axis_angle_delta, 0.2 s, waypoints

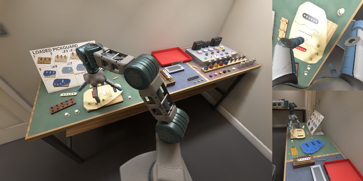R 548 245 120, 3 -1 -100, -98 21 -3, 120, tips 0 -69 158, 124 0 138, 0 70 158, -124 0 138. Base. Head -13 47. Camera 18 145 647, 67 -16 -73, -23 -97 0

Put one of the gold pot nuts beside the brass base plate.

position: 0.1 -0.1 -1.8; rotation: 0.03 -0.06 -1.00 29.2; gripper: 8.8; thumb: 0.0 1.9 0.0; index: 0.0 0.0 0.0; middle: 0.0 -1.7 0.0; ring: -0.1 0.0 0.0
